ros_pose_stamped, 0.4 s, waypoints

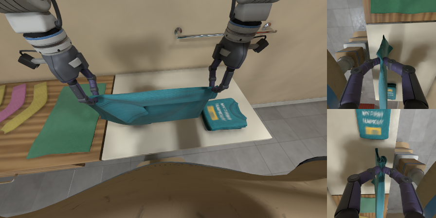R 323 -204 1114, -6 0 -100, -100 0 6, 0, tips 0 -10 144, 0 7 144. L 324 176 1115, -5 0 -100, 100 1 -5, 0, tips 0 9 144, 0 -7 144. Base. Head -7 57. Camera 89 -8 1380, 53 -7 -84, -12 -99 0
right_pose: {position: {x: 0.3234, y: -0.2044, z: 1.1140}, orientation: {x: 0.706, y: -0.708, z: -0.020, w: 0.021}}
right_gripper: {position: 0.0003}
right_thumb: {thumb_x: 0.0000, thumb_y: -0.0099, thumb_z: 0.1438}
right_index: {index_x: 0.0000, index_y: 0.0070, index_z: 0.1437}
left_pose: {position: {x: 0.3235, y: 0.1758, z: 1.1148}, orientation: {x: -0.705, y: -0.709, z: 0.018, w: 0.018}}
left_gripper: {position: 0.0002}
left_thumb: {thumb_x: 0.0000, thumb_y: 0.0094, thumb_z: 0.1439}
left_index: {index_x: 0.0000, index_y: -0.0073, index_z: 0.1436}
base: {forward: 0.0000, left: 0.0000, turn_left: 0.000}
head: {pan: -0.122, tilt: 1.002}

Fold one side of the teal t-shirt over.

right_pose: {position: {x: 0.2849, y: -0.2049, z: 1.1426}, orientation: {x: 0.705, y: -0.707, z: -0.033, w: 0.037}}
right_gripper: {position: 0.0000}
right_thumb: {thumb_x: 0.0000, thumb_y: 0.0111, thumb_z: 0.1318}
right_index: {index_x: 0.0000, index_y: -0.0227, index_z: 0.1248}
left_pose: {position: {x: 0.2850, y: 0.1760, z: 1.1439}, orientation: {x: -0.704, y: -0.708, z: 0.034, w: 0.035}}
left_gripper: {position: 0.0000}
left_thumb: {thumb_x: 0.0000, thumb_y: -0.0115, thumb_z: 0.1320}
left_index: {index_x: 0.0000, index_y: 0.0224, index_z: 0.1248}
